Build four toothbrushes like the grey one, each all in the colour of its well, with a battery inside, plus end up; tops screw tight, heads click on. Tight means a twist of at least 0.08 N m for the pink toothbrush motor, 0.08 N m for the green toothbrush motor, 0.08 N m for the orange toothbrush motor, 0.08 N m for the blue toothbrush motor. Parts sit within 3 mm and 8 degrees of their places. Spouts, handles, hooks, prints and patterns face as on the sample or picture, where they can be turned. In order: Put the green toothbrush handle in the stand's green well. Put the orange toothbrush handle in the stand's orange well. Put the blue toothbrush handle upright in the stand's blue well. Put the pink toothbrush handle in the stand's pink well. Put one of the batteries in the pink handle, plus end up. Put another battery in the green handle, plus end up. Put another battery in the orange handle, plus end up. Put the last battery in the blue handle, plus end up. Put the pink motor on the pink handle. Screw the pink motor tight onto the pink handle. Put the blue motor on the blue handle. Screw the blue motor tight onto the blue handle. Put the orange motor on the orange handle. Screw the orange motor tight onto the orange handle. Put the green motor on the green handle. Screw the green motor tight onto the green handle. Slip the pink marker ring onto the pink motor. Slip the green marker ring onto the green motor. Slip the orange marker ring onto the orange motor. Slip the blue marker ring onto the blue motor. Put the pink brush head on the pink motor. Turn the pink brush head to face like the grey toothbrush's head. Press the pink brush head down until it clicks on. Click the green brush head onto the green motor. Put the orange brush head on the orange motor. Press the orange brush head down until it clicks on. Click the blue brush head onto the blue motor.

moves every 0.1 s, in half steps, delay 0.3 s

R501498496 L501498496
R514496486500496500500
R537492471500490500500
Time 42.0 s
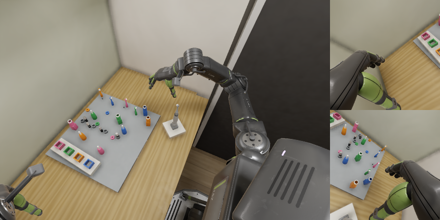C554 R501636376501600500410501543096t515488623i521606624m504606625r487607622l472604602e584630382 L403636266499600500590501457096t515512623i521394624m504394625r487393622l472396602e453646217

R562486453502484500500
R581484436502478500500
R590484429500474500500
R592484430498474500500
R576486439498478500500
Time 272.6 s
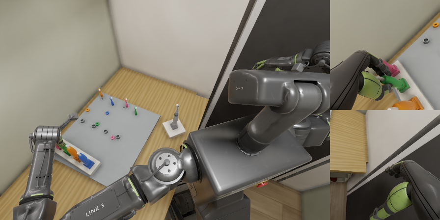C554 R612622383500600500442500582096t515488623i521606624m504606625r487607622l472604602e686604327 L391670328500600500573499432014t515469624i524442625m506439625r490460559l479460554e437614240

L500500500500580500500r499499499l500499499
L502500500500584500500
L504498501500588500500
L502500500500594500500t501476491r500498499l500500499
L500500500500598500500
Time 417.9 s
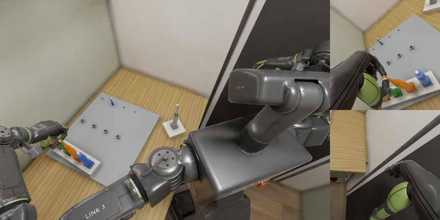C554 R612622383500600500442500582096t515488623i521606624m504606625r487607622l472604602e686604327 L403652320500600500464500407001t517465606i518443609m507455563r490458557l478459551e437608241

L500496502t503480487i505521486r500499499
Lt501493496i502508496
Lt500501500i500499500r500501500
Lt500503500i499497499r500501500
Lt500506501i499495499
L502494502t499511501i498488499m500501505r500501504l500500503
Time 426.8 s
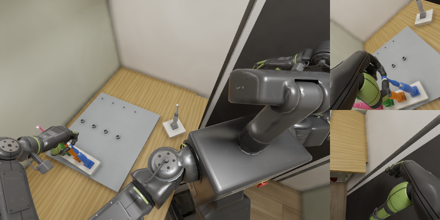C554 R612622383500600500442500582096t515488623i521606624m504606625r487607622l472604602e686604327 L418648313502600506459506409002t517465606i518443609m506455562r490458556l478458551e446608229

L500512502
L500516502
hold
L498510502
hold
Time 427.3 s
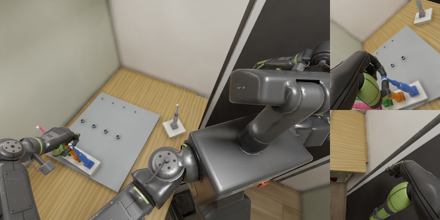C554 R613622383500600500442500582096t515488623i521606624m504606625r487607622l472604602e686604327 L418650313502600506459506409002t516466606i518443608m506455562r490458556l478458551e446609229

hold
L500506502t504485492i504517488
L498510502t505477486i506523481m500500501r500499501
L498514502t505475484i506525479r500499500
L500518500
L498524500
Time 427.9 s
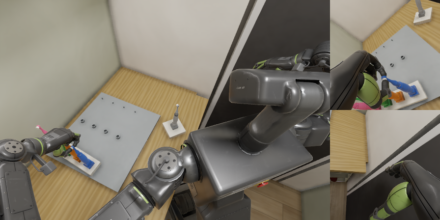C554 R613622383500600500442500582096t515488623i521606624m504606625r487607622l472604602e686604327 L418650313502600506459507409002t517466606i518443608m506455563r490457556l478458551e446609229

L496530497m500500499
L496532497t505475483i506525480
L497532495
hold
L496522497
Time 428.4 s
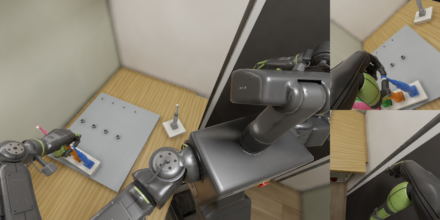C554 R613622383500600500442500582096t515488623i521606624m504606625r487607622l472604602e686604328 L418652313501600507459507409002t517465605i519443608m506455563r490457556l478458551e447609229

L498512502
L497500504
L499498504
L500500502
hold
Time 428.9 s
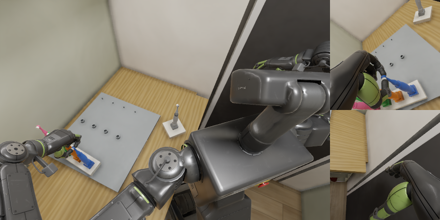C554 R613622383500600500442500582096t515488623i521606624m504606625r487607622l472604602e686604328 L418652312502600506459506409001t517465605i519442608m506455562r490457556l478458551e446609229

hold
hold
hold
L500500502t502485491i503516490
L500498502t500499499i500502499
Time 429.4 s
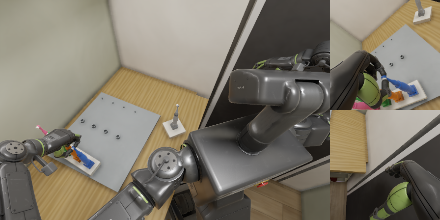C554 R612622383500600500442500582096t515488623i521606624m504606625r487607622l472604602e686604327 L418652312502600506459506409001t517465606i518443608m506455562r490457556l478458551e446609229

Lt500502500i500498500
Lt500505501i499496500
Lt500510500i499490499m500501502r500501502l500501501
L499496504t500510500i499490499m500502507r500502503l500502504
L493480505500498500500t500504500i499494500m500502507r500502507l501503504
L482466511500494500500m500501507l501501505
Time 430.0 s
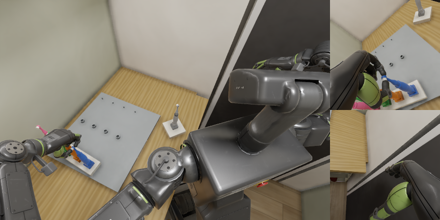C554 R612622383500600500442500582096t515488623i521606624m504606625r487607622l472604602e686604327 L418652312502600506459506409009t517470606i518438608m506455563r490457556l478458551e447609229

L453468529498486502500m500500505r500500503
L422476544496480501500m500499504r500500502l500500503
L398486557494476501500r500500502
L385492563494474501500l500500502
L385496563496474501500m500500501r500500502
